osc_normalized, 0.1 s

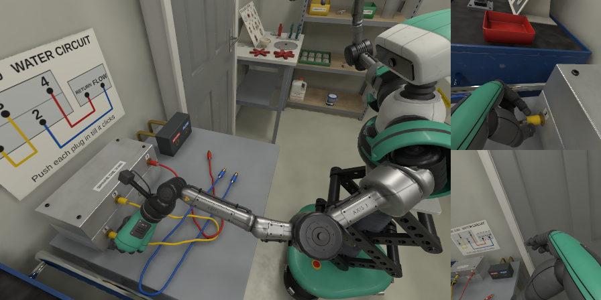R 446 -248 470, 24 82 -52, 97 -16 18, 96, tips 15 -12 123, 21 106 124, 4 106 125, -13 107 122, -28 104 102. L 703 594 44, 71 1 -70, 16 -98 14, 5, tips 13 -33 124, 16 -62 126, 7 -45 62, -10 -43 56, -22 -42 51. Base. Camera 325 718 603, 31 -66 -68, -91 -41 -1

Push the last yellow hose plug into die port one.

[0.000, 0.000, 0.000, 0.000, 0.000, 0.000, -1.00, 0.000, 0.000, 0.000, 0.000, 0.000, 0.000, 0.000, 0.000, 0.000, 0.000, 0.000, 0.000, 0.000, 0.000, 0.000, -0.013, 0.001, 0.061, 0.000, 0.000, 0.000, 0.66, 0.001, 0.033, 0.000, -0.008, -0.032, -0.001, 0.000, 0.000, 0.006, 0.001, 0.008, 0.014, -0.002, 0.000, 0.018, 0.000, 0.000, 0.000]
